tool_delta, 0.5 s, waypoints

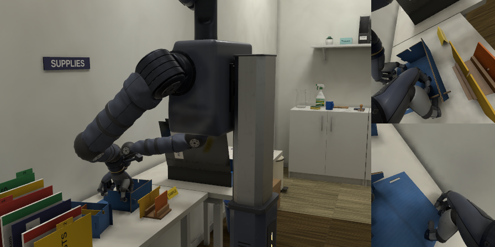R -329 575 1631, 13 99 -1, -99 13 8, 23, tips 17 22 106, 16 75 109, 6 44 74, -10 40 66, -21 39 60. L -238 544 1468, 6 95 -30, -21 -28 -94, 32, tips 16 -21 107, 20 -35 72, 3 -100 124, -9 -96 124, -21 -39 60. Base. Camera 577, 0 15 99, 100 1 0

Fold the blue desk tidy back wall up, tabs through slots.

R499493488523500500485t500500500i501492498m500500500r500500500l500500500 L496507519492502498485t501498499i500500500m496506503r501495499l500500500 B500500500
